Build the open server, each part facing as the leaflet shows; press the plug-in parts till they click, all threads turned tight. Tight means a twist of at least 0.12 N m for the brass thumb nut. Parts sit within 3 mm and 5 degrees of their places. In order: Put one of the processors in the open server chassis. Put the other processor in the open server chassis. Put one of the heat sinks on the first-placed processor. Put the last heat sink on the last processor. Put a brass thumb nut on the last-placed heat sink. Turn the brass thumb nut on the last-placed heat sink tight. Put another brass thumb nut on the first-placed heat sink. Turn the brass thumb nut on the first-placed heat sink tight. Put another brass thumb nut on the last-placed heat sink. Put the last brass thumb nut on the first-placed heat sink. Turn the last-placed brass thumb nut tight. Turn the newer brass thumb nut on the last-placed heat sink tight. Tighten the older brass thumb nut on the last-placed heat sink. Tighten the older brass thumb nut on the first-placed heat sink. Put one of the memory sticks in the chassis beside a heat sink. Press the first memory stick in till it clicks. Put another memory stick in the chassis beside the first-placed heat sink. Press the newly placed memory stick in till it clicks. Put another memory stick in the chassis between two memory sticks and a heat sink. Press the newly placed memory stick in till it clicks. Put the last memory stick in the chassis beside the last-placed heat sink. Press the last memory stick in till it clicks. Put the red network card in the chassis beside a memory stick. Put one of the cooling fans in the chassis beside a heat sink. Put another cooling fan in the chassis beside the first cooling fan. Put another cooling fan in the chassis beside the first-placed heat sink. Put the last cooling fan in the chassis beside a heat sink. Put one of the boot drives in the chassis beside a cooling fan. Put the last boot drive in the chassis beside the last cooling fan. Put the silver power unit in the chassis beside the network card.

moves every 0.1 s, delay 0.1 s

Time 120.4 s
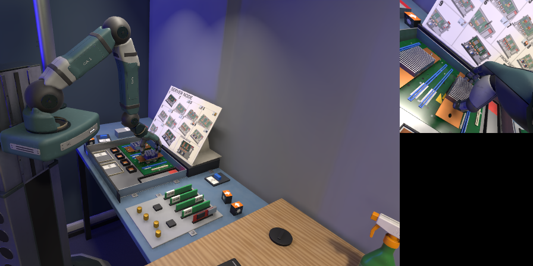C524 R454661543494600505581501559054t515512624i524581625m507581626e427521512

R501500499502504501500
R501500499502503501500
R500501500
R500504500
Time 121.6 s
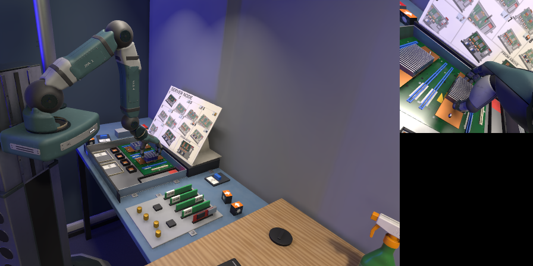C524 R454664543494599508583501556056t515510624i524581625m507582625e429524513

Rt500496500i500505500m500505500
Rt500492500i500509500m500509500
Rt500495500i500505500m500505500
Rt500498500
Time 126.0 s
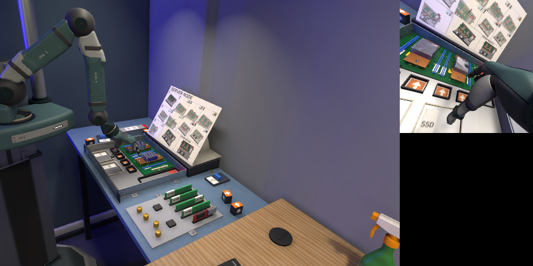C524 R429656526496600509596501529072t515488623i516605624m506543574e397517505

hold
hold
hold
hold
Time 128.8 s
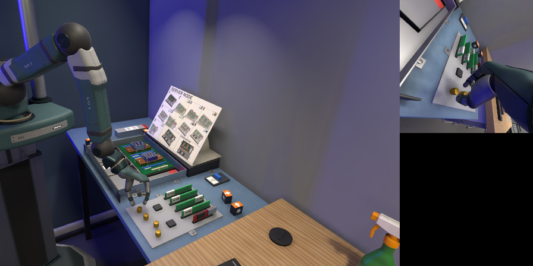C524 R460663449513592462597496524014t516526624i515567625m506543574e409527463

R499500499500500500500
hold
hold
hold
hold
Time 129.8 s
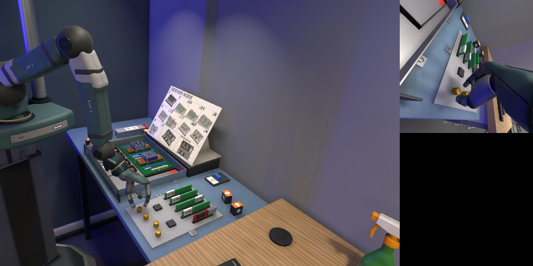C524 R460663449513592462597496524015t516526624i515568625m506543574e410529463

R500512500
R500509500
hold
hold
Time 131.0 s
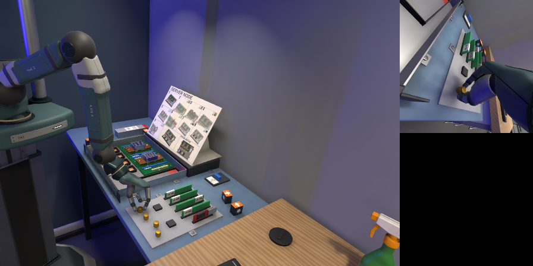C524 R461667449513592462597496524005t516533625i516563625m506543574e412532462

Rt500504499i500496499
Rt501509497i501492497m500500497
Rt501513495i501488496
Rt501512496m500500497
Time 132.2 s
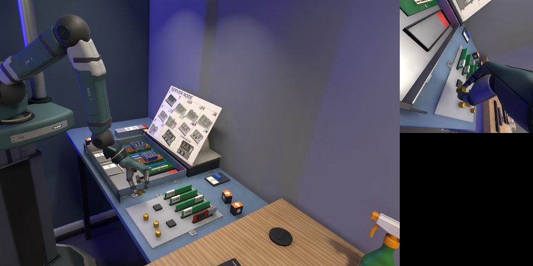C524 R458655465518591463593496536003t516534624i516562625m506544565e405520472

R490500554500487500500
R491500555501487500500m500501498
R491500556501486500500
R490500556500486500500
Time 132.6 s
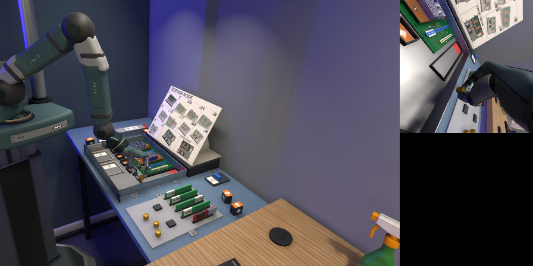C524 R455655488525591468584496554004t516534624i516562625m506544563e405519485

R488500556500486500500
R486500555501486501500
R485500555501486501500
R484500555501486500500
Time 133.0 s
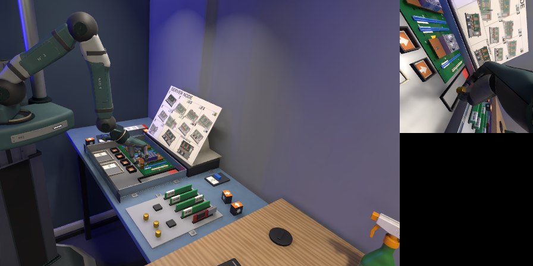C524 R450655511530591473572497570004t516534624i516562625m506545562e402519498

R483500555501486500500
R483501552501487500500
R486507542501490500500
R489513530500493500500
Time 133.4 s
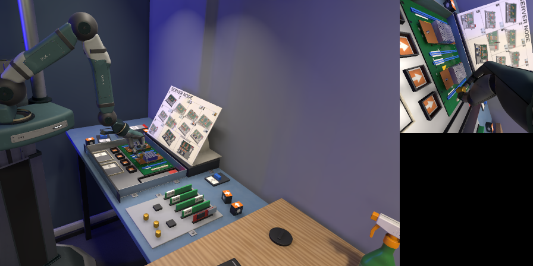C524 R444656532535591479558497582004t516534624i516562625m506545562e399521509

R494510516500496500500
hold
R498500502
R499500501
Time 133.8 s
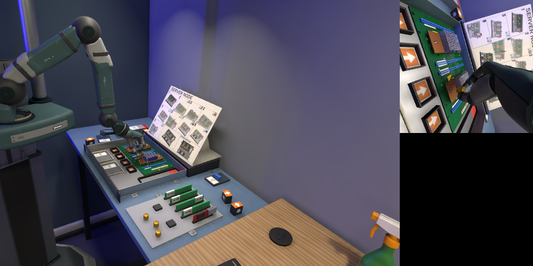C524 R443659536536591481555496584004t516534624i516562625m506545562e399523513

hold
hold
hold
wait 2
R499500499499498499500
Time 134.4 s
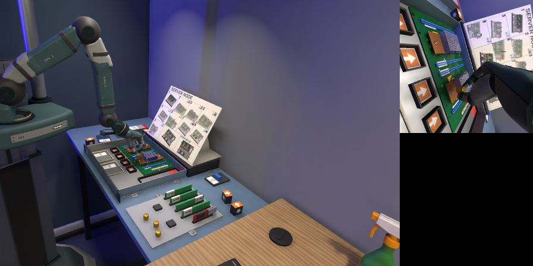C524 R443659536535591481555496584004t516534624i516562625m506545562e399523513

R498501498498497498500
R498501498498497498500
R499502499
R500504500500500500500
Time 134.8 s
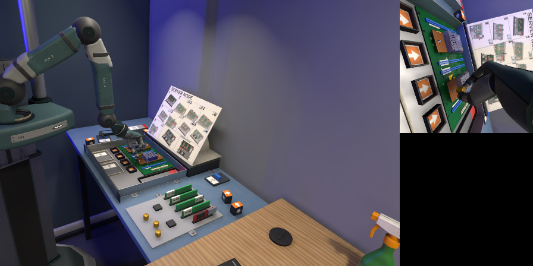C524 R443659535538590480552497586004t516534624i516562625m506545562e399524513

R500507500
R500508500
R500508500
hold
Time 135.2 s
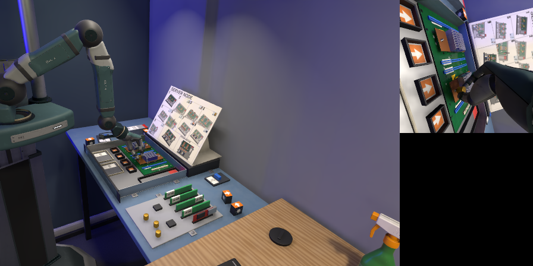C524 R443663535538590480552497585004t516534624i516562625m506545562e401527514

hold
R500501500
hold
R500500500
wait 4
R501500500503505504500
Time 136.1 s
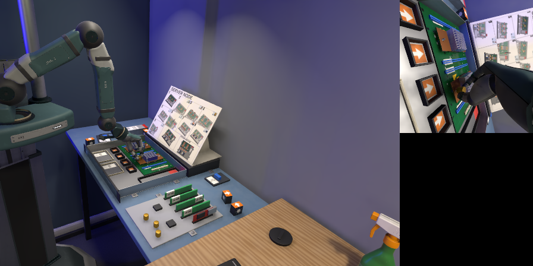C524 R443663535538590480552497585004t516534624i516562625m506545562e401527514

R502499501506510508500
R503499500508514510500
R503499500509517511500t503513496
R503499499510518511500
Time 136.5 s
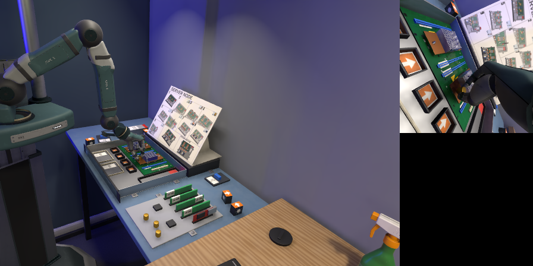C524 R443663536522596485568496573004t514534624i516561625m506545562e401525512

R503500499511519511500
R502500499511519510500
R502500498512519508500
R502500498513520507500
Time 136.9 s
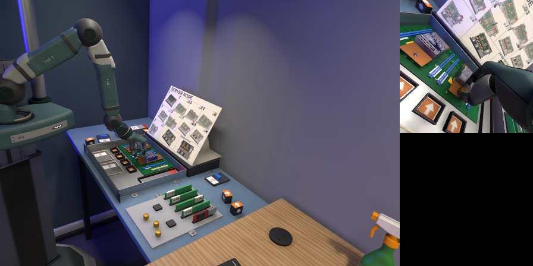C524 R443663535504600500588496548004t515534624i516561625m506545562e402525511

R501500498513520507500
R501500498513519506500
R501501497514519504500
R500501497515519503500
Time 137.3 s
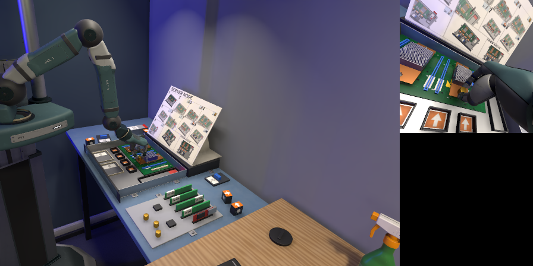C524 R443663535500598520598496520004t515534624i516561625m506545562e403526509

R500501497515518503500t504513496
R500501498514516502500
R500501498512512501500
R500501499507507500500
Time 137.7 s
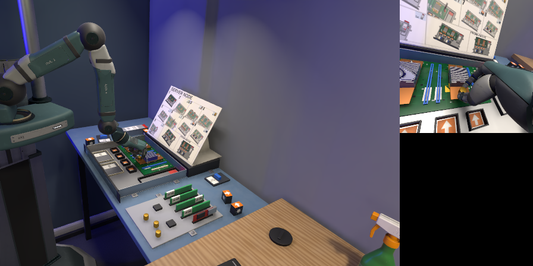C524 R443663535503593536600496500004t515534624i516561625m506545562e405528509

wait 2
Rt503510497i501493498
Rt501503499i500498499
Rt500499500i500501500
Rt500497500i500503500
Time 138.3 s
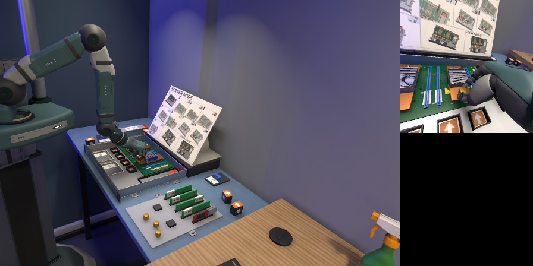C524 R443663535504592538600496498006t515532624i516562625m506545562e405529509

hold
hold
R500499499i500499500
R500493499t500498500i500499500m500500501
R500487500i499500500m500499504
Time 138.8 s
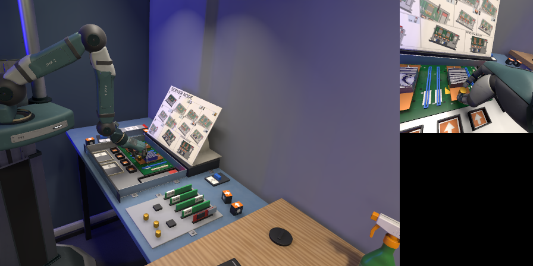C524 R443662535504592538600496498009t515530624i516563625m506545563e405528509

R499484500m500500502
R500485500i500501500m500499506
R500491500i500501500m500500504
hold
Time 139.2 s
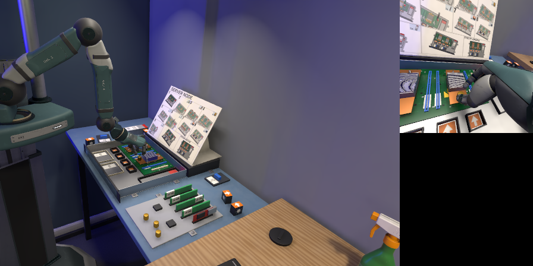C524 R443656535504592538600496498011t515528624i515565625m506543568e402523507

Rm500500502
Rm500500502
R500498500t500493500i500507500m500500502
R502492501498498498500t500491500i500509500m500500502
R505487501496495496500m500500502
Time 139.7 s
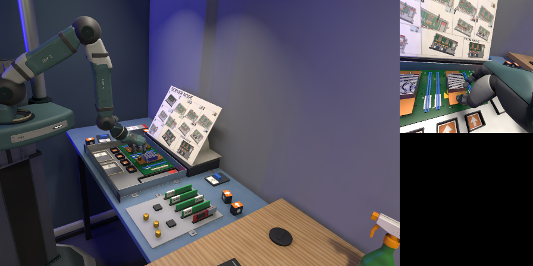C524 R443656535504592538600496498016t515525624i515569625m506543571e401522507

R507490502495492494500m500500502
R509496502493491492500m500500503
R510500503492490490500
R509500503492489490500
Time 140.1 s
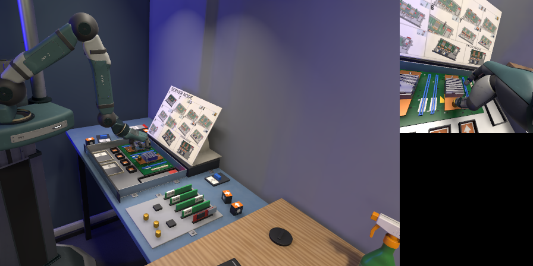C524 R447652535510595530598487511024t515520624i515574625m506543574e400521507

R509500503492490490500
R509499503492490490500
R509500503492490490500
R508502503492491491500
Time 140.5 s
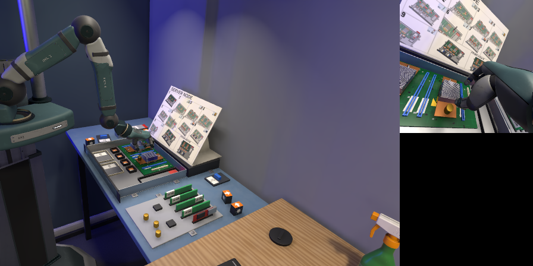C524 R451652536520596520593475528024t515520624i515574625m506543574e402523508

R507507502493493492500
R505512501495495494500
R503510500497497497500
R501504500
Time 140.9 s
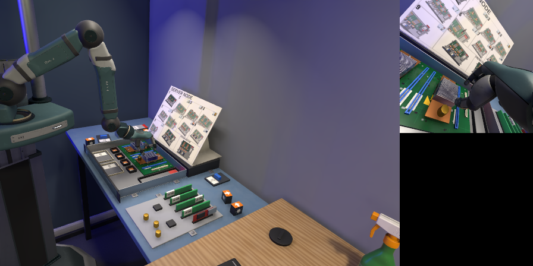C524 R454656537528595513587469540024t515520624i515574625m506543574e404528509

hold
hold
hold
hold
hold
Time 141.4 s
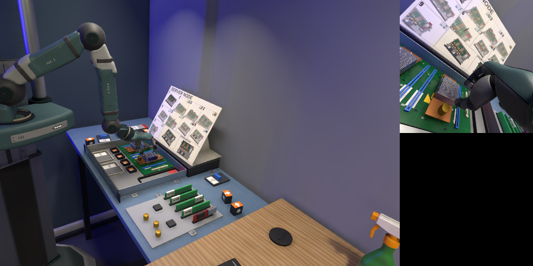C524 R454656537528595513586469540024t515520624i515574625m506543574e405528509

R499502494500501500500
R497504488500502500500
R493506487500502500500
R489508491
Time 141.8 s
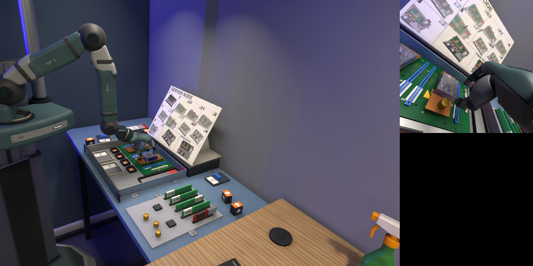C524 R453658533528595512587469538024t515520624i515574625m506543574e406529508

R487510498500499500500
R488509505500498500500
R490507510500497500500
R492505514500496500500
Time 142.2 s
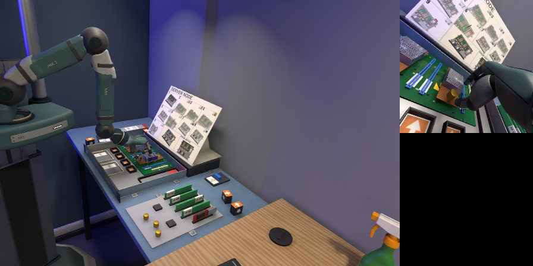C524 R447662535528595513586469541024t514519624i515574625m506543574e407532511

R496502517500496500500
R500499519500496500500
R506497516t508503501
R512495511t510509501
